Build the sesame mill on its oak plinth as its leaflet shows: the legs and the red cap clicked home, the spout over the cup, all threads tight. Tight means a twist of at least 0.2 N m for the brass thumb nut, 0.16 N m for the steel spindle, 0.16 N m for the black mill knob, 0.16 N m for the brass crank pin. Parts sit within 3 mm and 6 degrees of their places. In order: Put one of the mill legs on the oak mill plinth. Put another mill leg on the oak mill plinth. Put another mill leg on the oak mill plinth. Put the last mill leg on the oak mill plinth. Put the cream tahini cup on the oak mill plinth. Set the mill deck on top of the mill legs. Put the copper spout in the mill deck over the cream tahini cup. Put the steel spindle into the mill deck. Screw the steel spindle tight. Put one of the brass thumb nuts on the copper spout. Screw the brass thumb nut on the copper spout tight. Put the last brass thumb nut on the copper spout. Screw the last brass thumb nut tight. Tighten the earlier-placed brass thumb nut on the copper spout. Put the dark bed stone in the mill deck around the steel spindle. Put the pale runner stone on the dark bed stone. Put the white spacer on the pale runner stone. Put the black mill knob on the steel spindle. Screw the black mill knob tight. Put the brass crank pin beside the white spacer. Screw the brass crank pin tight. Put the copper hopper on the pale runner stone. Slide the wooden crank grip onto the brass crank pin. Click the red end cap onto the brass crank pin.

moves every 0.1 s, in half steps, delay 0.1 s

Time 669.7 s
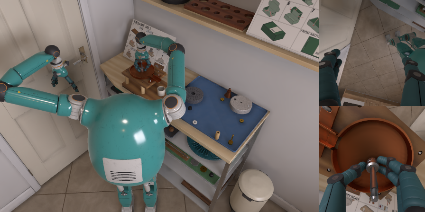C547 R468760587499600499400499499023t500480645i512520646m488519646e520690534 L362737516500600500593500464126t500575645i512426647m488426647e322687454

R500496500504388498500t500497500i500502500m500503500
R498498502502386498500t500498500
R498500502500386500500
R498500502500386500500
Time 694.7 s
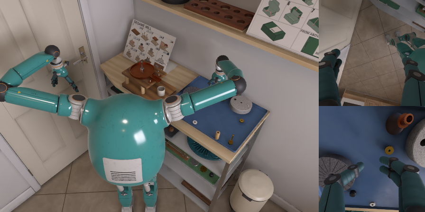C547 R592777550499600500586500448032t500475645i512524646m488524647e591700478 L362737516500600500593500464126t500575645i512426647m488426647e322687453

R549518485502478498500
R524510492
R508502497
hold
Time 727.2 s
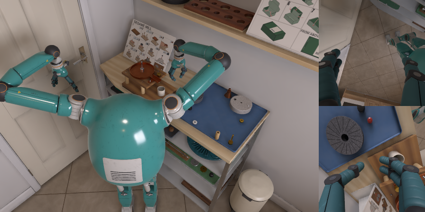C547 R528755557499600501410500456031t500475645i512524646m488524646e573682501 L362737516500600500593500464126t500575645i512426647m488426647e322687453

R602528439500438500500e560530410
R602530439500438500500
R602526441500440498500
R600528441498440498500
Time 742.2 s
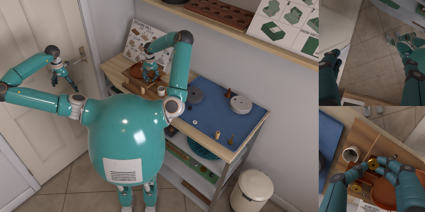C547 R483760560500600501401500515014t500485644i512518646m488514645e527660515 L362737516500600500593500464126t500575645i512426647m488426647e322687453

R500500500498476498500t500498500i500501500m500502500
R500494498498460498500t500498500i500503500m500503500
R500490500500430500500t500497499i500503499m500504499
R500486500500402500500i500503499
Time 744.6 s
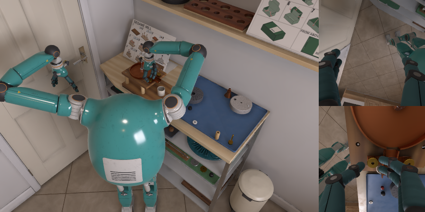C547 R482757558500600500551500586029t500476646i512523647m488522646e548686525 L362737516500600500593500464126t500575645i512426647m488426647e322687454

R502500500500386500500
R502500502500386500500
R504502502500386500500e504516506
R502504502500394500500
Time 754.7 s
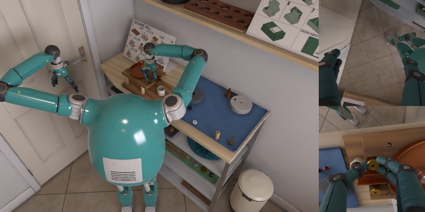C547 R482760558500600500432500573015t500485644i512517646m488516646e550694527 L362737516500600500593500464126t500575645i512426647m488426647e322687454

R496500498500612500500e492482497
R496500498500616500500t500520491i500482493m500484494
R498500500498616500500t500523489i500480492m500482493
R498502500498616500500t500526486i500478491m500480492e492482499
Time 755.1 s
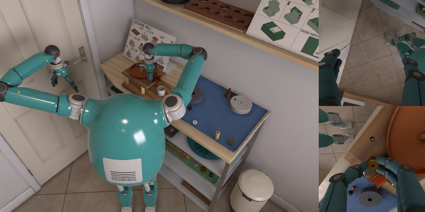C547 R482760558500600501505499600015t500484645i512516646m488516646e549691526 L362737516500600500593500464126t500575645i512426647m488426647e322687453

R498502500498618500500t500527485i500477490m500480491
R496500500500618502500t500525487i500479491m500482493
R496500502500618502500i500478490m500481492e492480495
R498500502500616500500t500527486i500477490m500480492
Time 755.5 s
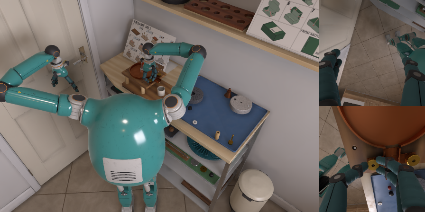C547 R481760558500600501579499561014t500484645i512516646m488516646e547687526 L362737516500600500593500464126t500575645i512426647m488426647e322688454

R498502502498616500500m500479491
R500502504498618500500i500478491
R500502504500618502500e490478493
R500500504500616502500t500524487i500479491m500481492
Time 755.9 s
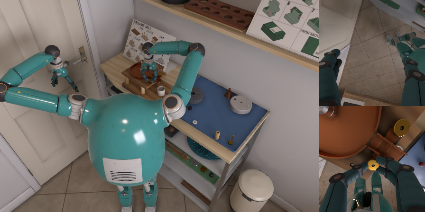C547 R481760559501600500598499480014t500484645i512516646m488516646e545683525 L362737516500600500593500464126t500575645i512426647m488426647e322687454

R502500502500616500500t500525487i500478491
R502500502500618500500t500527486i500477490m500480491
R502500502500618500500e487474491
R502500502500616500500
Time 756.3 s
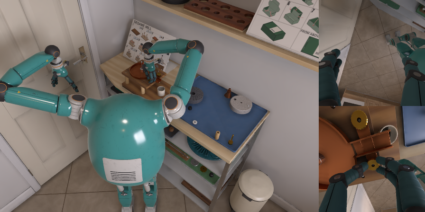C547 R481760560500600500548500412014t500484645i512516646m488516646e543679523 L362737517500600500593500464126t500575645i512426647m488426647e322687454

R502500500500616500500
R504500500500616500500
R504500500500616500500e483470487
R502500498500616500500
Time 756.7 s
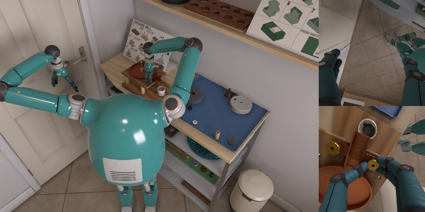C547 R482760560500600500465500406014t500485645i512516646m488515646e540674522 L362737516500600500593500464126t500575645i512426647m488426647e322687454

R504502496500618500500
R504502496500612500500
R502502496498586500500i500476489m500482492
R500500500500464500500
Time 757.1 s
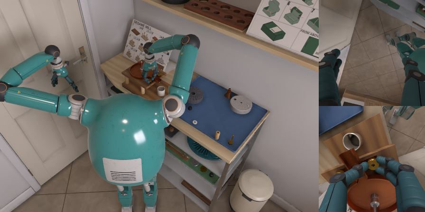C547 R482760560500600500408500460014t500485644i512517647m488515645e536668519 L362737517500600500593500464126t500575645i512426647m488426647e322687454

hold
hold
R498500500
hold
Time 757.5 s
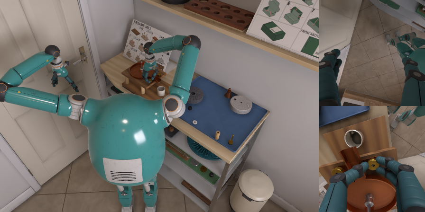C547 R483760560500600500419500441014t500485644i512516646m488515646e537669520 L362737516500600500593500464126t500575645i512426647m488426647e322687454

R500500500500504500500
R500500500500518500500
R500502498500530500500
R502502498500534498500
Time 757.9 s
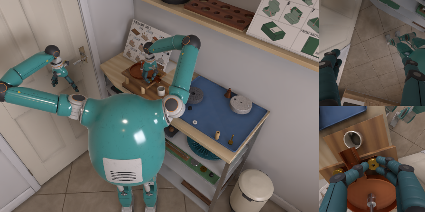C547 R482760560500600500414500449013t500485644i512517646m488515646e537669519 L362737516500600500593500464126t500575645i512426647m488426647e322687454

R502500498500534498500
R502500498500532500500e488486493
R502500498500532500500
R500500498500534500500t500524487i500478490m500483493
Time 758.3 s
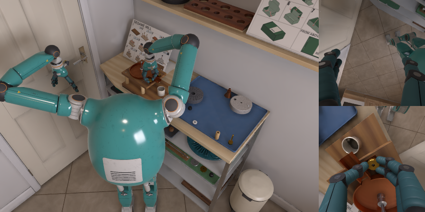C547 R483760560500600500404500471014t500485645i512517646m488515646e535667518 L362737517500600500593500464126t500575645i512426647m488426647e322687454

R500502498500534500500t500526485i500476489m500481492
R500500496500532500500t500525487i500477490m500483493
R500500496500532498500t500520490i500481492m500487495
R500500498500534498500t500523488i500479491m500484494
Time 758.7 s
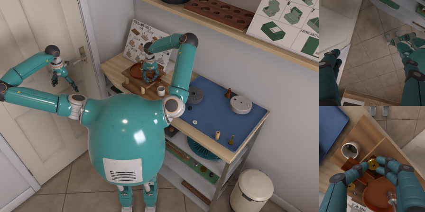C547 R483760559500600500400500495014t500485645i512517646m488515646e533665517 L362737517500600500593500464126t500575645i512426647m488426647e322687454

R500500498500528500500t500525487i500477490m500482493
Rt500527485i500476489m500481492
hold
hold
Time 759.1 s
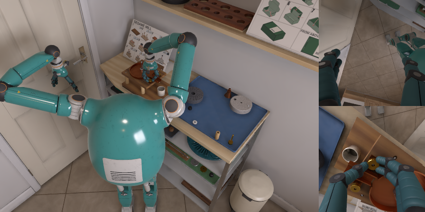C547 R483760559500600500401500511014t500484645i512517646m488515646e531663517 L362737516500600500593500464126t500575645i512426647m488426647e322687454

R500500498500494500500t500515493i500486495m500489496
R500500498500488500500t500501500i500498500m500499500
R500498498500478498500t500499500i500501500m500501500
R500494498500460498500t500498500i500503500m500503500
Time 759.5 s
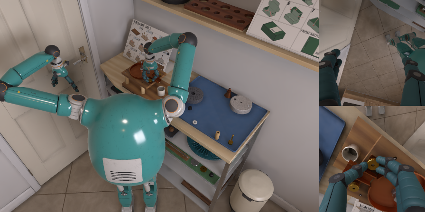C547 R483760559500600500400500505016t500483645i512517647m488516646e532664517 L362737517500600500593500464126t500575645i512426647m488426647e322687454

R500490498500428500500t500497500i500504500m500504500
R500488500500398500500t500497499
R500492504500386500500i500503500m500503500
R498498504500384500500t500498500
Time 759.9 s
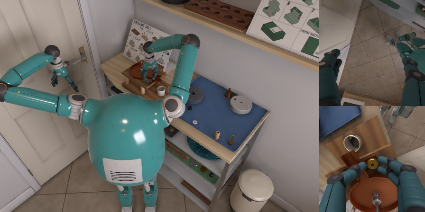C547 R483758559500600500414500449024t500480645i512521647m488520646e536667518 L362737516500600500593500464126t500575645i512426647m488426647e322687454

R498500502500382500500t500498500m500502500
R498500502500382500500t500498501
R498500502500382500500e513524511
R496500502500382500500
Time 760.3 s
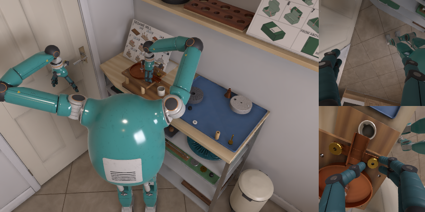C547 R482758560500600500484500401027t500477645i512522647m488522646e541673521 L362737516500600500593500464126t500575645i512426647m488426647e322687454

R496500500500382500500m500501500
R496500500500384500500e510520507
R498500498500384500500
R496500498500382500500
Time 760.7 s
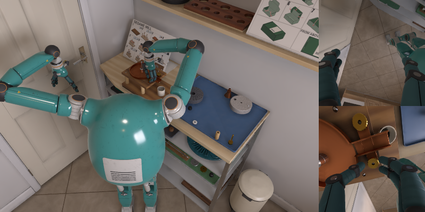C547 R481757560500600500565500424028t500477645i512522647m488522646e543678523 L362737516500600500593500464126t500575645i512426647m488426647e322687454

R498502498500382500500
R498502498500382500500e508518505
R500500496500382500500
R500498496500382500500
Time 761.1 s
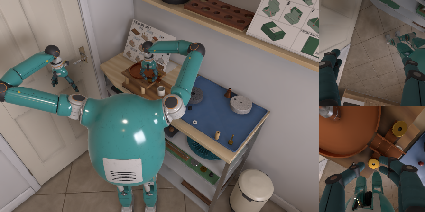C547 R481758559500600500600500501028t500477645i512522647m488523646e545683525 L362737516500600500593500464126t500575645i512426647m488426647e322687454

R500500496500382500500
R502500498500382500500e508516503
R502500498500382500500
R502500498500384500500
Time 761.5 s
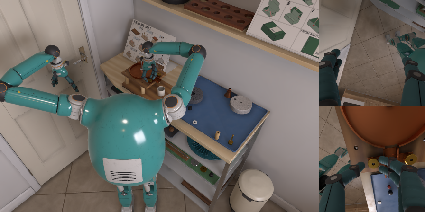C547 R481757559500600500564499577028t500477645i512522647m488523646e547687526 L362737516500600500593500464126t500575645i512426647m488426647e322687454

R504502498500384500500e506516504
R504500500500382500500
R502500500500382500500
R502504500500390500500
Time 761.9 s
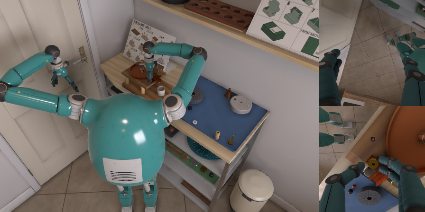C547 R481757558500600500483500598028t500477645i512522647m488523646e549691526 L362737516500600500593500464126t500575645i512426647m488426647e322687454

R502512500500430498500
R500516500500474500500e498504502
R500512500
R500504500500500500500
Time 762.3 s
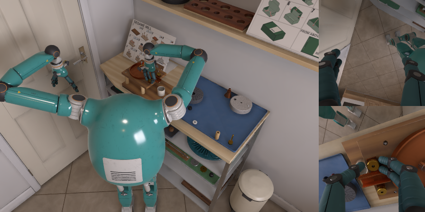C547 R482760558500600500444500583028t500477645i512522647m488523646e550694527 L362737516500600500593500464126t500575645i512426647m488426647e322687454

hold
hold
Rt500504500i500495500m500497500
Rt500505500i500494500m500496500
Rt500505500m500496500
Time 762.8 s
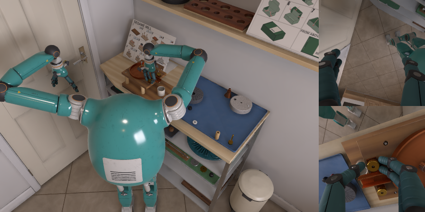C547 R482760558500600500444500583026t500478645i512520647m488522646e550694527 L362737516500600500593500464126t500575645i512426647m488426647e322687454

Rt500505500i500494500m500496500
Rt500505500i500499500m500501500
Rt500505498i500495498m500497499
R502500500t500515493i500487495m500488496
Rt500524487i500479491m500479492
R500500502500508500500t500527485i500476489m500477490
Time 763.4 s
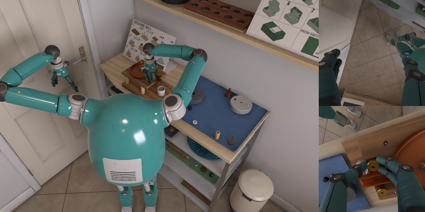C547 R482760558500600500444500583017t500484645i512517647m488519646e550694527 L362737516500600500593500464126t500575645i512426647m488426647e322687454

R500500502500546500500
R500498502500586500500m500478491
R498498500500606500500
R498500500500610500500i500478490e494480496
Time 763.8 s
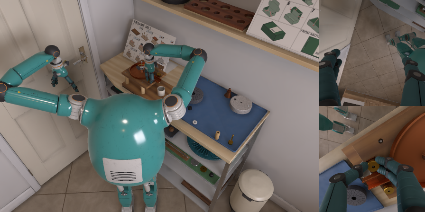C547 R482760558500600500472500596014t500485645i512515646m488518646e549693527 L362737516500600500593500464126t500575645i512426647m488426647e322687453

R500502500498612500500t500527486i500484493m500478491
R506504502498608500500t500524487i500498500m500475490
R508508501498582500500t500519490i500498499m500473489
R506510500498556500500t500518490i500495498m500472489
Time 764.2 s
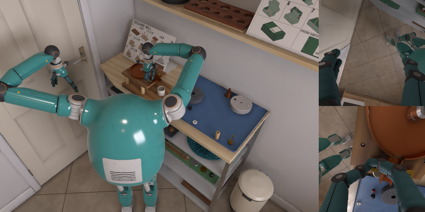C547 R480759558500600501549499587000t500493641i512499640m488522647e548689526 L362737516500600500593500464126t500575645i512426647m488426647e322687453

R506510500498542498500e496492498
R506510498498538498500
R506510498500536498500
R504510498500542498500
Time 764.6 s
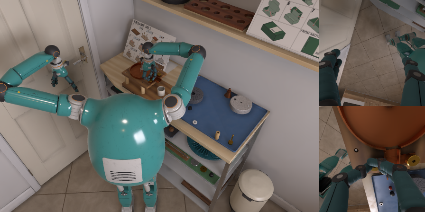C547 R480759559499600501576500565000t500493641i512498639m488522647e547688526 L362737516500600500593500464126t500575645i512426647m488426647e322687454

R504510498498568498500
R504512498498594498500
R504512496498606498500e490482497
R504510494498610498500e490480495
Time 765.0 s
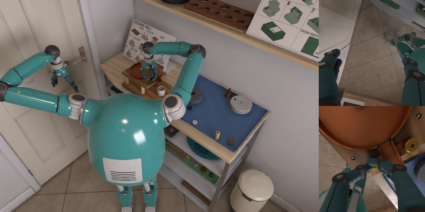C547 R481759560500600501597500523000t500493641i512498640m488522648e546686525 L362737517500600500593500464126t500575645i512426647m488426647e322687454

R502510494498612498500e490482497
R501512492496606500500e490484497
R499512492496578500500
R497512492498550498500
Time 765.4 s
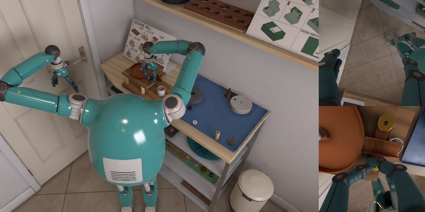C547 R481759561500600501584501446000t500493641i512498640m488522648e545682524 L362737517500600500593500464126t500575645i512426647m488426647e322687454

R497512492498536498500
R495512492496534500500
R495512492496534500500
R495512492498532500500
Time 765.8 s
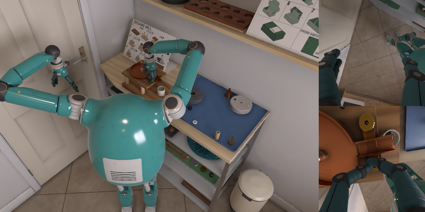C547 R482759561500600501563501422000t500493641i512498640m488522648e544680523 L362737516500600500593500464126t500575645i512426647m488426647e322687454

R498512494498532498500
R500512496496534500500
R500512496496534500500
R500512496498532500500
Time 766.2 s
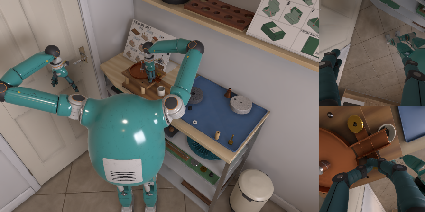C547 R482759560500600501542501409000t500494641i512498640m488520647e543679523 L362737516500600500593500464126t500575645i512426647m488426647e322687454

R498512494498532500500
R498512496498534500500
R498512496498534500500
R500512496498532498500e490492501
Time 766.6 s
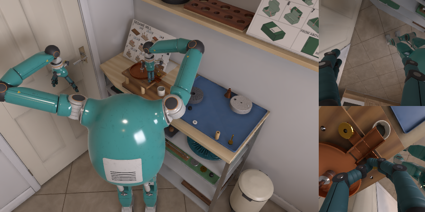C547 R482759560500600501519501402000t500494641i512498640m488519647e543678523 L362737516500600500593500464126t500575645i512426647m488426647e322687454

R502512496496532498500t500518490i500494498e490490499
R502512496496534500500
R502512496498534500500
R504514496498534498500t500519489
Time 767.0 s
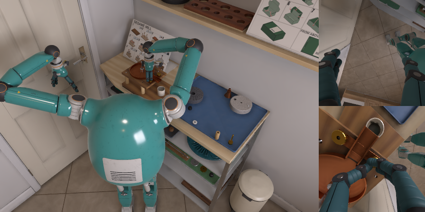C547 R481759560500600501495501400000t500493641i512498640m488515645e541675522 L362737516500600500593500464126t500575645i512426647m488426647e322687453

R506514494498532498500
R506512494498532500500
R505512492496534500500m500490496
R505512490496534498500m500494498
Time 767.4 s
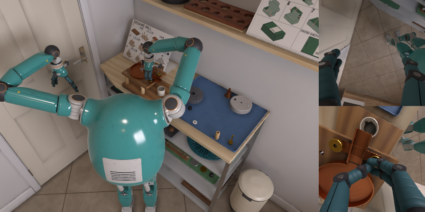C547 R481759561500600502471502404000t500495641i512498640m488501640e541674522 L362737517500600500593500464126t500575645i512426647m488426647e322687454

R505512490496534498500
R505512490496534498500m500494497
R505512488496534498500
R505512488496532500500
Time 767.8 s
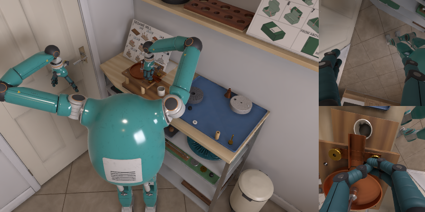C547 R481759561500600502448501414000t500495641i512498640m488501641e540673521 L362737517500600500593500464126t500575645i512426647m488426647e322687454

R505512486496532500500
R505512486496534498500
R505514486496534498500
R505512484496532498500
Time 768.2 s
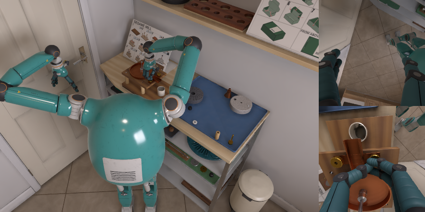C547 R482759562500600502429501429000t500495641i512498640m488501641e539671521 L362737517500600500593500464126t500575645i512426647m488426647e322687454

R503512484496520500500t500517490
hold
hold
hold
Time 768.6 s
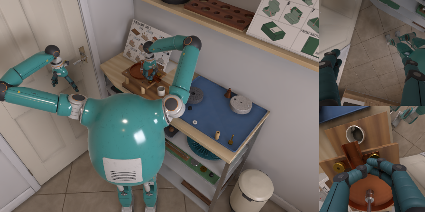C547 R482759562500600503420501440000t500495641i512498640m488501641e538671520 L362737517500600500593500464126t500575645i512426647m488426647e322687454

R501506488494500498500i500495498
R501498490t500509495i500502501m500501500
R499486492t500494502i500514505m500512504
R499474492t500483504i500521506m500520505
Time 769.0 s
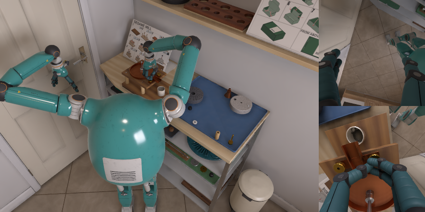C547 R482758562500600501420501440000t500494641i512500641m488502641e538671520 L362737517500600500593500464126t500575645i512426647m488426647e322687454

R497468488t500481504i500522506m500519505
R499474488t500486503i500515503e497480486
R500488494e497486490
R500496498m500502500e502498498
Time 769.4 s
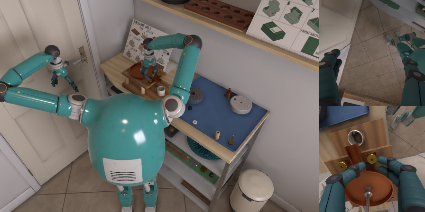C547 R482752559500600500420500440027t500477645i512521647m488521647e538668518 L362737516500600500593500464126t500575645i512426647m488426647e322687453

hold
hold
R498494500500494500500
R498488500500482500500
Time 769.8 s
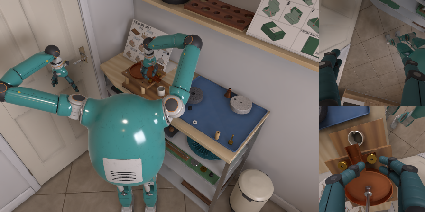C547 R482752559500600500420500440029t500477646i512522647m488522647e539667518 L362737516500600500593500464126t500575645i512426647m488426647e322687453

R500486500500458500500
R500490502500432500500
R500496502500414500500
R500500502500406500500
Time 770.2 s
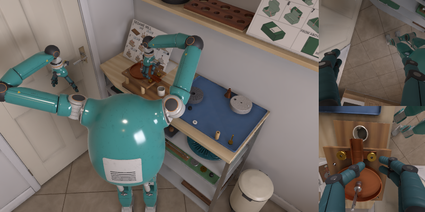C547 R482749559500600500448500415029t500477646i512522647m488522647e540669518 L362737516500600500593500464126t500575645i512426647m488426647e322687453

R500502500500402500500e511520509
R500502500500402500500
R498502500500402500500
R498504500500402500500
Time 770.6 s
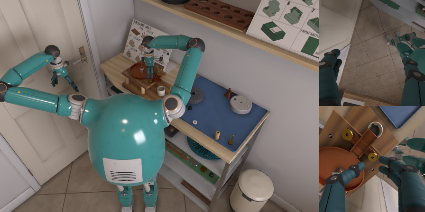C547 R482749559500600500517500401029t500477646i512522647m488522647e543673520 L362737516500600500593500464126t500575645i512426647m488426647e322687453

R500506500500408500500e506518508
R500510500500420500500
R500514500500446500500
R500518500500470500500
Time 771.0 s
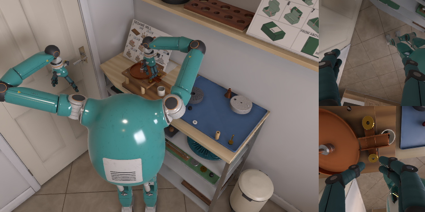C547 R481751559500600500572500430029t500477646i512522647m488522647e545678522 L362737516500600500593500464126t500575645i512426647m488426647e322687453

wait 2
R500500500500500500500
hold
R500502500
R500510500
